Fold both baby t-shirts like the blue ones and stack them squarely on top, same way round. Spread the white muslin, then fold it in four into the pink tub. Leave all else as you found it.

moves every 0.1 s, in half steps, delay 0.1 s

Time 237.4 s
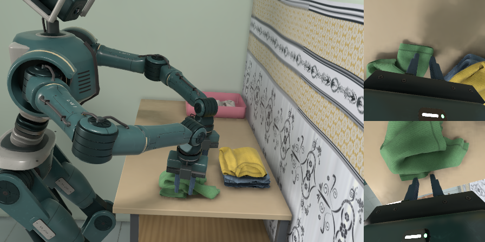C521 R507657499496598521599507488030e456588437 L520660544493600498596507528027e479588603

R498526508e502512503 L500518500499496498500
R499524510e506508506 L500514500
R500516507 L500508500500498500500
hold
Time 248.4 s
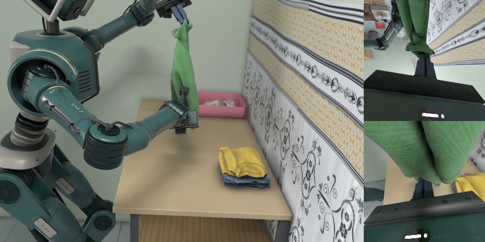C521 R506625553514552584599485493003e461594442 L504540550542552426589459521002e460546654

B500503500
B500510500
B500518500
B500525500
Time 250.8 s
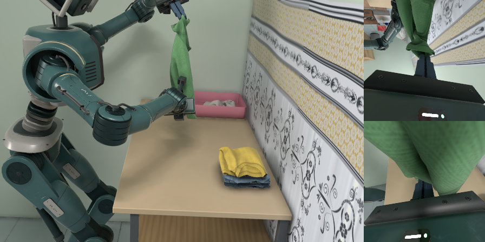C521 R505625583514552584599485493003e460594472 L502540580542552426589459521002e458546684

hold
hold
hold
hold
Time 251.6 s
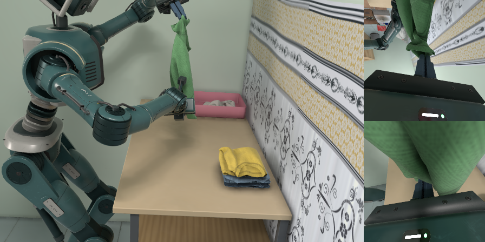C521 R505625583514552584599485493003e460594472 L502540580542552426589459522002e458546684

hold
R487498513498494492500 L519500519503490505500
R475498525495490484500 L537502538505478509500
R469496533495488480500 L546502549506472510500
R469492533496486482500 L544504548507474512500
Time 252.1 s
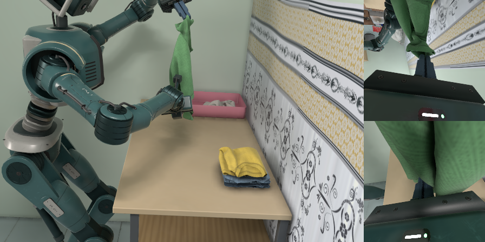C521 R501625586514553583597478498003e460593473 L507541585547556431588462529002e457545685

R469490533494486483500 L544504548509474511500
R470490535493486481500 L544506548509472511500
R468488536495486480500 L543506547506472510500
R468484536495486480500 L543508547506472510500e492484495
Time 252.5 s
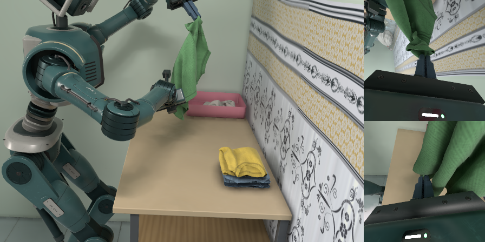C521 R495623593513555583593465508003e464592476 L516542596554563444584467544002e456543684

R469484538495488480500 L541510548509474511500
R470484539495486480500 L539510549509474511500
R470482539493486481500 L539512549507474512500
R470482539494486483500 L538512547506472510500
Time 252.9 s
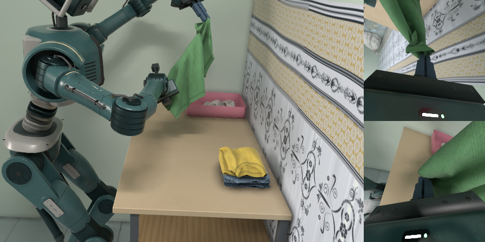C521 R489619601513556582586452519003e469591482 L524544606557571459577471557002e455540683

R468480540493486481500 L536512548505472509500
R469478542492484479500e530478545 L536514548503472505500
R467474546492482479500e531470551 L539520551502470503500
R466470549492482479500 L539524551502470503500
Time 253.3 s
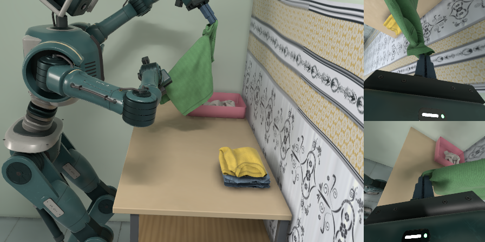C521 R483615610513558580576442530003e475588490 L532547616560575473566473571002e456539681

R466466549492482479500 L537526553502472503500
R468462550490482480500 L536528551503472505500
R468462550490482480500 L536530551503472505500
R468460550492482479500 L533532550502472503500e502500496
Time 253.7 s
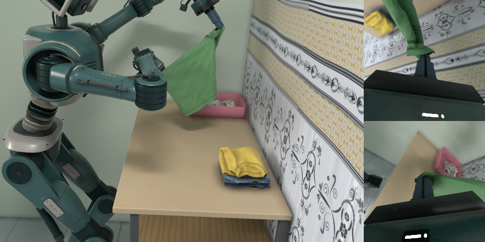C521 R476608620511562578562434543003e481581502 L540553627561578487551474582002e456540681

R471460548492482479500 L531532547502472503500
R471458548492482479500 L528530546502470503500
R474458546490482480500 L524530544502470503500
R478460544490482480500 L521528541502472503500
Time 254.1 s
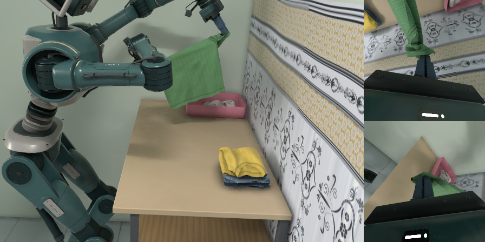C521 R470599630511565575545429554003e484571516 L546560637560580501533474591002e457541680

R481462542493482481500 L519526538501476502500
R482462539494482483500 L516526535499478498500
R484464535495482484500e492462540 L515524533496482498500
R484464535495482484500 L514524534496482498500
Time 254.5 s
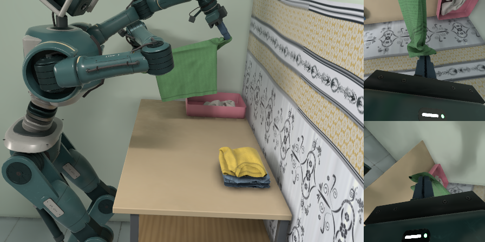C521 R466590640511568573527428564003e483560529 L549566645558581511517475595002e459543680

R484462535497482483500 L514524534496482498500
R484462535495482484500 L513522529498482497500
R485462533495480484500 L513522525498482497500
R487462532496480486500 L510522524495482496500
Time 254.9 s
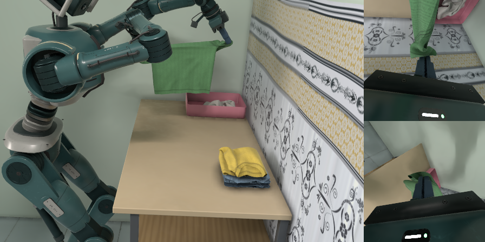C521 R465583646511569571513428568003e481555535 L551570651557581517505476597002e459545681

R488460531496480486500 L510522524495482496500
R489464528496482486500 L509520523498482497500e498500501
R487476517498486489500 L506514513e500498500
R490490506
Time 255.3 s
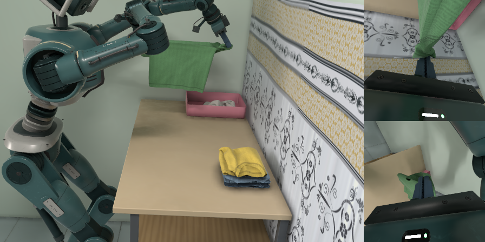C521 R464575652510571570496430571003e478550543 L552575656555581522493478597002e459546682

L504500500498500497500
hold
hold
hold
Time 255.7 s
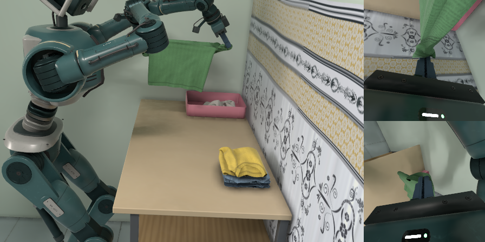C521 R464575652510570570495430571003e478550543 L552575656555581522492479597002e459546682

L506500499501500497500
hold
hold
hold
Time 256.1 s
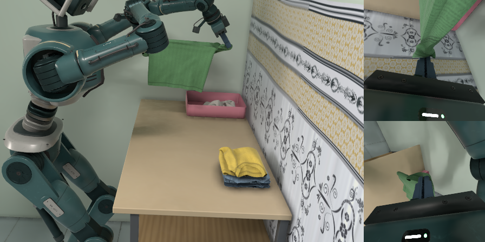C521 R464575652510570570495430571003e478550543 L552575656555581523492478597002e460546682

hold
hold
hold
hold
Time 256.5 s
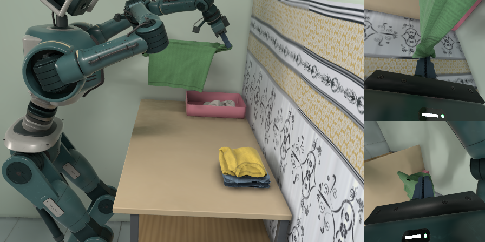C521 R464575652510570570495430571003e478550543 L552575656555581523492478597002e460546682

hold
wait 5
R496502500508496502500 L502502496509498499500
R499504498515496502500 L500504496519494500500
R502506496519496505500 L498506492523492500500
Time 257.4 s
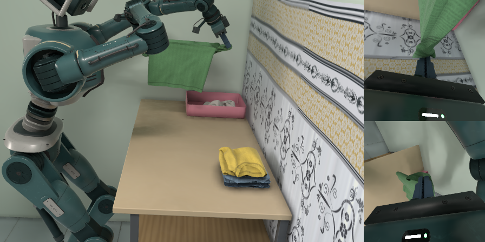C521 R464576653510568572495428569003e479550543 L552575656554580526491474596002e460546681

R504508495521496504500 L495508491524492502500
R507510496520496502500 L493510493524492502500
R507510493520496502500 L490510492524492502500
R512508493520498502500 L489510490524494502500
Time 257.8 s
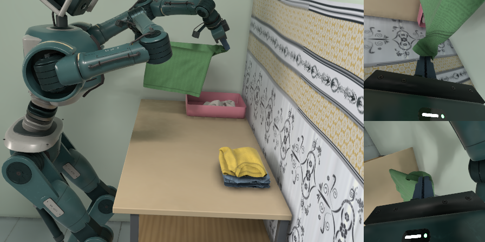C521 R466577652508558581495419558003e482557537 L550577655550575543486458590002e462544676

R511510495520498502500 L489510490524494504500
R511510495518498503500 L488510491524492504500
R511508495518498503500 L489508493524492504500
R510506496520498502500 L491508494525492503500e510494463
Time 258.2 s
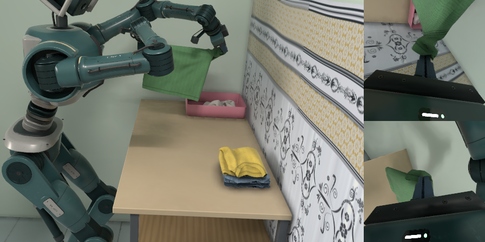C521 R468579650505545589496411545003e484566531 L547579653545567559483441579002e465543668

R510506496519498500500 L492506495523492503500
L495502496514496503500
L497500499505498501500
hold
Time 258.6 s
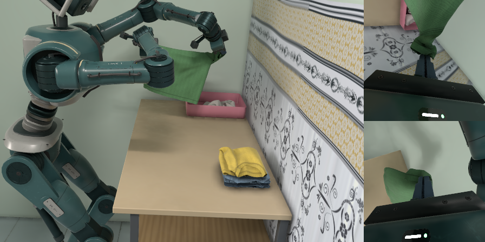C521 R469580650504538593496408538003e485572528 L547580652542561568482433572002e467543664

R500500500501500502500
hold
hold
hold
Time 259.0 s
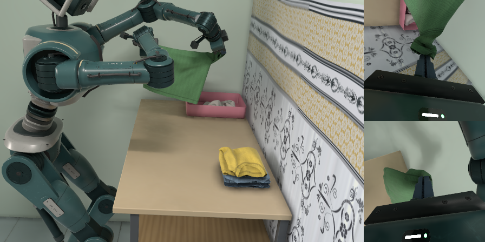C521 R469580650504537593496407538003e485572528 L546580652542560568481433571002e467543664

hold
hold
hold
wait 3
R507518515496500498500 L509518515497502499500
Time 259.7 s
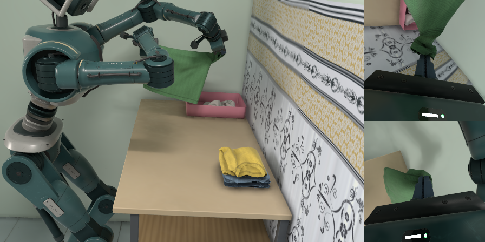C521 R469580650504537593496407538003e485572528 L546580652542560568481433571002e467543664

R515536528492500498500 L517536527495502499500
R518546533490502499500 L521548534492502498500
R517542527490502499500e499502529 L519544528492502498500
R511542519492502498500e498502524 L517542520492504498500
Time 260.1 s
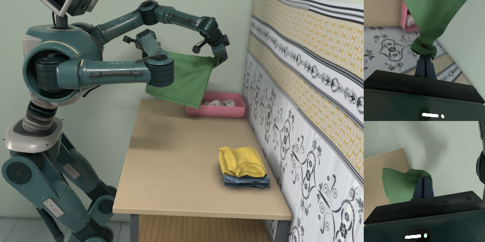C521 R472587655505542590496410543003e485573532 L550587657543563565481436574002e467546667

R512542516492500498500 L514542515492504498500
R510544513490500499500 L512544512493502500500
R508542509490502499500 L512542509493502500500
R505542504490502499500 L512542504493504497500
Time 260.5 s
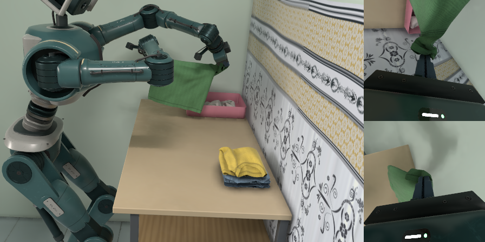C521 R474596658506549587495413549003e485574537 L552596660545566561482440578002e468550671

R503542501490500499500 L508542502493504497500
R500542496490500499500 L507542496492502498500
R499542491490502499500 L505542490491502501500e503514498
R497542483490502499500 L504542484491502501500
